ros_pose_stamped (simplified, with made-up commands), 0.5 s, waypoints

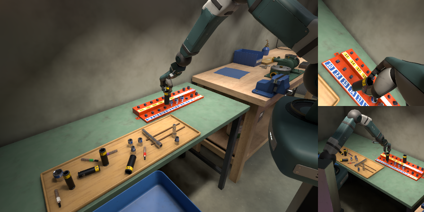R 644 -235 144, -3 -6 -100, 95 -30 -1, 13, tips 16 27 124, 15 66 125, 7 45 63. Base. Camera 239 556 554, 44 -75 -49, -87 -49 -3
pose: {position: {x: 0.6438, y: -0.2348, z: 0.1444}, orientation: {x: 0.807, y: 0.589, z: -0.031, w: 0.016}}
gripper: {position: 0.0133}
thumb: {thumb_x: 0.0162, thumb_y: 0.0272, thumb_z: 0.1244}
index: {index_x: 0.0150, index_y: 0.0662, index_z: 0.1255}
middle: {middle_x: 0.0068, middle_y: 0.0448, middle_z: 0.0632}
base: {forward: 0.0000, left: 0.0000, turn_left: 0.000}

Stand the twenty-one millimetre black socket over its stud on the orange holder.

pose: {position: {x: 0.6905, y: -0.2940, z: 0.1567}, orientation: {x: 0.814, y: 0.579, z: -0.038, w: 0.022}}
gripper: {position: 0.0000}
thumb: {thumb_x: 0.0152, thumb_y: 0.0392, thumb_z: 0.1214}
index: {index_x: 0.0169, index_y: 0.0535, index_z: 0.1222}
middle: {middle_x: 0.0067, middle_y: 0.0448, middle_z: 0.0631}
